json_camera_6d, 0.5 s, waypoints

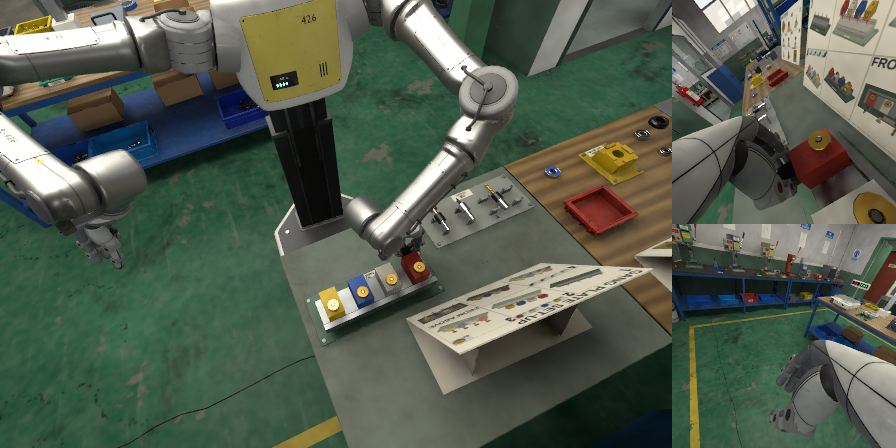R -458 70 661, -3 81 58, -88 -30 37, 33, tips 15 26 134, 26 75 135, 7 75 135, -11 43 71. L 190 72 894, 11 58 81, -91 38 -15, 20, tips 16 -32 134, 26 -68 135, 7 -69 135, -11 -46 60. Base. Camera 880, -9 -54 -84
{"right": {"position": [-0.458, 0.070, 0.661], "rotation": [-0.471, 0.503, -0.725, -0.881, -0.298, 0.367], "gripper": 0.033, "thumb": [0.015, 0.026, 0.134], "index": [0.026, 0.075, 0.135], "middle": [0.007, 0.075, 0.135], "ring": [-0.011, 0.043, 0.071]}, "left": {"position": [0.190, 0.072, 0.894], "rotation": [0.396, 0.722, -0.568, -0.912, 0.383, -0.149], "gripper": 0.020, "thumb": [0.016, -0.032, 0.134], "index": [0.026, -0.068, 0.135], "middle": [0.007, -0.069, 0.135], "ring": [-0.011, -0.046, 0.060]}, "base": [0.000, 0.000, 0.000]}

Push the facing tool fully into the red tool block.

{"right": {"position": [-0.458, 0.070, 0.661], "rotation": [-0.471, 0.502, -0.725, -0.881, -0.298, 0.366], "gripper": 0.033, "thumb": [0.014, 0.026, 0.134], "index": [0.026, 0.075, 0.135], "middle": [0.007, 0.075, 0.136], "ring": [-0.011, 0.043, 0.071]}, "left": {"position": [0.192, 0.074, 0.892], "rotation": [0.396, 0.721, -0.568, -0.912, 0.382, -0.149], "gripper": 0.024, "thumb": [0.015, -0.030, 0.133], "index": [0.025, -0.071, 0.135], "middle": [0.007, -0.071, 0.136], "ring": [-0.011, -0.047, 0.060]}, "base": [0.000, 0.000, 0.000]}
